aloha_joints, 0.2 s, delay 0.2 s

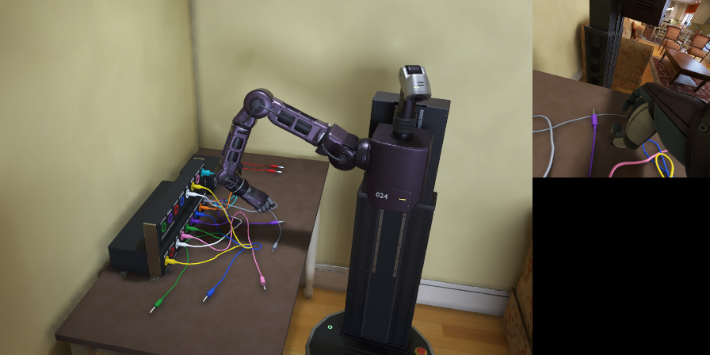R joints -4 120 -69 103 -23 65 48, 83 -435 100, -44 3 -90, 7 100 0, 14, tips 14 21 91, 14 58 91, 5 36 62, -8 33 56, -18 33 50. Torso joints 630. Base. Camera 1501 97 1054, -82 -30 -48, -35 94 1
[-0.077, 2.087, -1.205, 1.801, -0.404, 1.135, 0.843, 0.17, 0.014, 0.021, 0.091, 0.014, 0.058, 0.091, 0.005, 0.036, 0.062, -0.008, 0.033, 0.056, -0.018, 0.033, 0.050, 0.630, 0.000, 0.000, 0.000]

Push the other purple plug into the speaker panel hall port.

[0.018, 2.079, -1.417, 1.730, -0.164, 1.139, 0.814, 0.17, 0.015, 0.021, 0.091, 0.014, 0.058, 0.091, 0.005, 0.036, 0.062, -0.008, 0.033, 0.056, -0.018, 0.033, 0.050, 0.630, 0.000, 0.000, 0.000]
